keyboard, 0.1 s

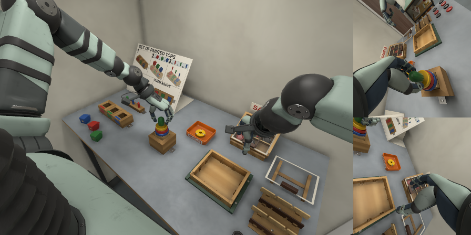R 201 378 350, 0 100 -1, 17 1 99, 64, tips 13 1 105, 20 77 105, 5 77 105, -8 34 55. L -61 437 513, 0 100 -1, -98 1 21, 35, tips 13 -15 104, 17 -63 106, 3 -63 105, -10 -64 102. Base. Camera 577, 0 63 77, 100 0 0

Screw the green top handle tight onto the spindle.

L> q12
